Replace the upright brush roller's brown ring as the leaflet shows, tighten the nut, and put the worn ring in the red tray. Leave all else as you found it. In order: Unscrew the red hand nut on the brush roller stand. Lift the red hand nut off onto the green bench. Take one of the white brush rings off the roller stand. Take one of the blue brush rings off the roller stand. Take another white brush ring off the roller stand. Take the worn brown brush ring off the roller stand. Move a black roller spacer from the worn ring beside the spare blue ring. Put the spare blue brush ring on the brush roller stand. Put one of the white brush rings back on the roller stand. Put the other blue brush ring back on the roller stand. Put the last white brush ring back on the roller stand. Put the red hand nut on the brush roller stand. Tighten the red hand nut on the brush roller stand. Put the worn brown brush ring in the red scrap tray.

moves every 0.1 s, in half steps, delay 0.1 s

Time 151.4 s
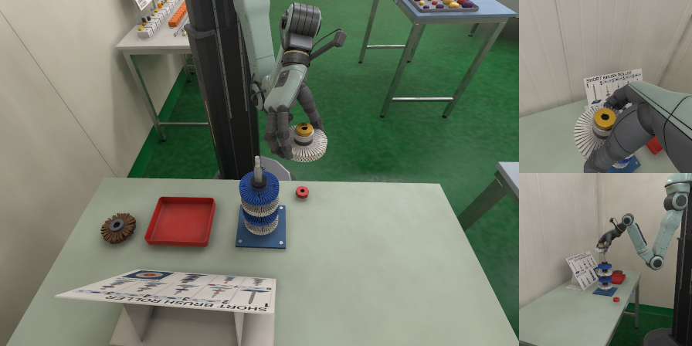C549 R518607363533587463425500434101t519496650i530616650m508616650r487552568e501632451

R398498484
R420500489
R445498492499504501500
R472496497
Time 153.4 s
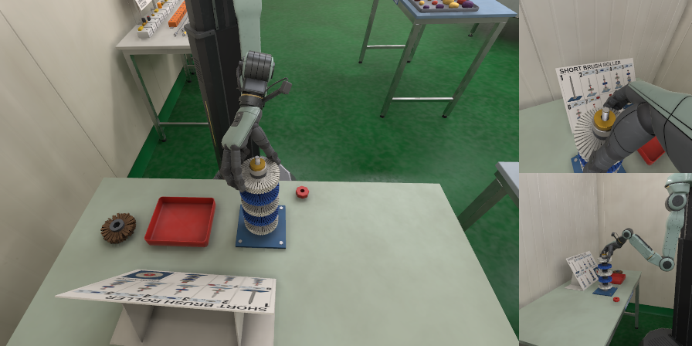C549 R493631359532586461423500436107t519492649i530617650m508618650r487552568e489637471

Rt500499500i500502500m500502500
Rt500497499i500503500m500508500r500498503
Rt500496499i500504500r500497507
Ri500505499m500504500r500497508
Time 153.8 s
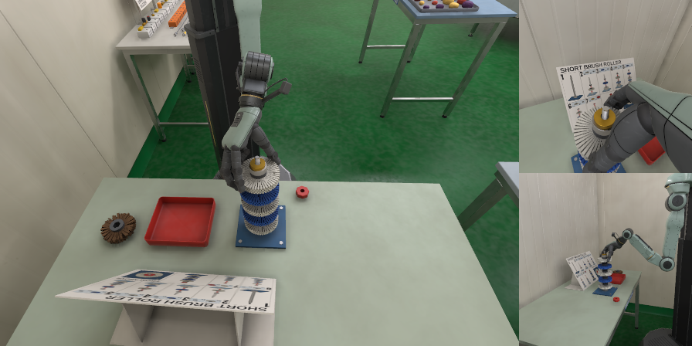C549 R493631359533587462424500435111t519491649i531620650m508622650r487552568e489637471

Rr500499507
Rt500499500r500499505
Rr500500503
R499496501
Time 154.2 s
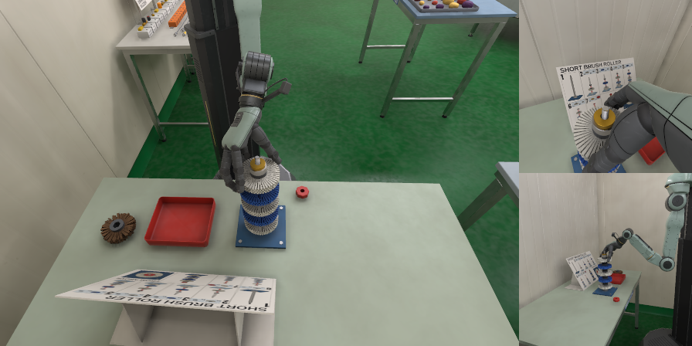C549 R493631359533587462424500435115t519488648i530623650m508626650r487549578e489637471

R493478507
R487456513t500503501i500499500m500498500
R487430515t500507501i500496500m500495500
R491412511t500509501i500493500m500492500
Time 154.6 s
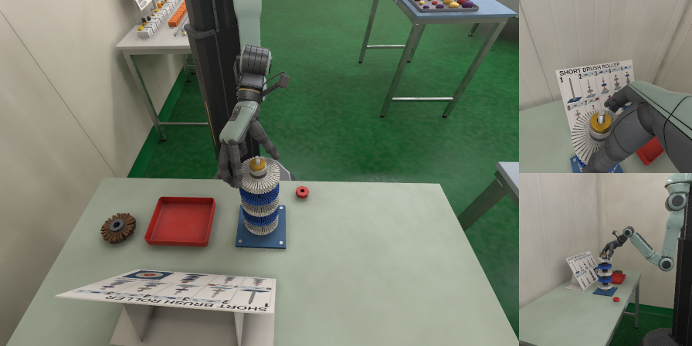C549 R492626361532586462424500435115t519488648i530621650m508625650r487549579e489636469

R504422496501494501500t500510500i501494499m500490500
R521442479503488503500t500510500m500489500
R542466460506480506500t500510500i500495499m500489500
R557486447507472507500t500510500i500493499m500490500
